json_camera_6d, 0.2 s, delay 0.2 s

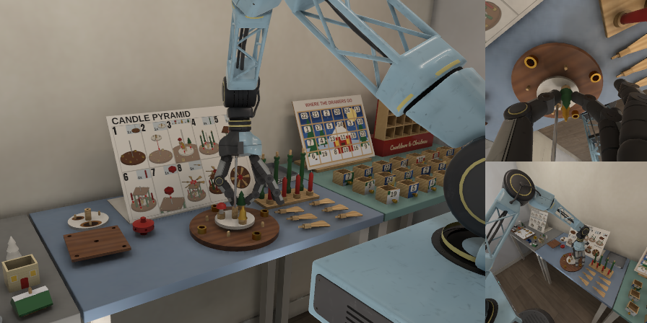R -4 94 1202, 2 99 11, 100 -2 3, 16, tips 0 -20 175, 30 95 176, 0 18 177, -30 100 175. Camera 534, 3 -95 -30
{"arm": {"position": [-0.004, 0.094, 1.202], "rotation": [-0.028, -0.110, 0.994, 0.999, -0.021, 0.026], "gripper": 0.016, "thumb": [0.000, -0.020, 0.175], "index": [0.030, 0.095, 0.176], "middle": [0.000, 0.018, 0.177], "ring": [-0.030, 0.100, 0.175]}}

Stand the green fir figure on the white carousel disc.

{"arm": {"position": [-0.004, 0.100, 1.204], "rotation": [-0.028, -0.111, 0.993, 0.999, -0.019, 0.026], "gripper": 0.001, "thumb": [0.000, -0.010, 0.171], "index": [0.030, 0.094, 0.176], "middle": [0.000, 0.004, 0.171], "ring": [-0.030, 0.100, 0.175]}}
